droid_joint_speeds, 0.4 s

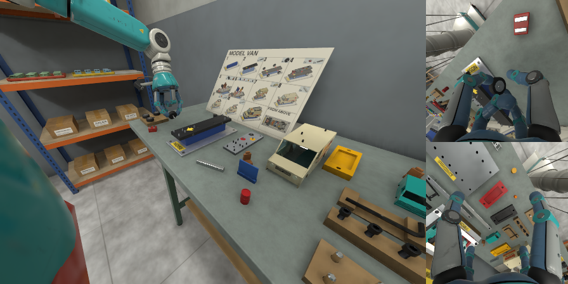R joints 77 76 -53 126 106 -98 -21, 354 -276 254, 0 0 -100, 0 100 0, 126, tips 0 -73 123, 72 0 123, 0 72 123, -72 0 123. L joints 60 86 -80 83 -58 74 91, 401 479 76, -15 -36 -92, -4 93 -36, 0, tips 0 30 123, 17 0 121, 0 17 79, -20 0 123. Torso joints 486. Base. Head 42 32. Camera 143 59 251, 63 56 -53, 66 -75 0

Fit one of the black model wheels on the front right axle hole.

[0.00, 0.00, 0.00, 0.00, 0.00, 0.00, 0.00, 0.00, 0.000, 0.000, 0.000, 0.000, 0.000, 0.000, 0.000, 0.000, 0.000, 0.000, 0.000, 0.000, -0.47, -0.10, 0.22, -0.16, 0.80, -0.10, -0.92, 1.00, 0.000, 0.000, 0.000, 0.000, 0.000, 0.000, 0.000, 0.000, 0.000, 0.000, 0.000, 0.000, 0.000, 0.000, 0.000, 0.000, 0.00, 0.00]
